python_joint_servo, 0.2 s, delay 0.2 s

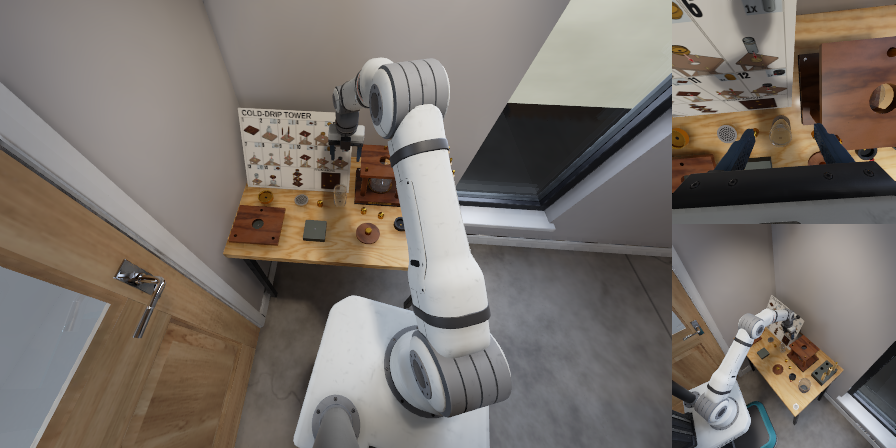R joints -29 52 75 -1 50 19, 643 319 193, 4 0 -100, 19 -98 0, 77. Torso joints 548. Camera -11 169 844, 50 14 -86, 27 -96 0
arm.servo_j([-0.507, 0.913, 1.317, -0.023, 0.872, 0.327])
arm.gripper.move(0.077)
torso.move(0.548)

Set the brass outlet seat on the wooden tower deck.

arm.servo_j([-0.642, 1.001, 1.258, -0.037, 0.818, 0.474])
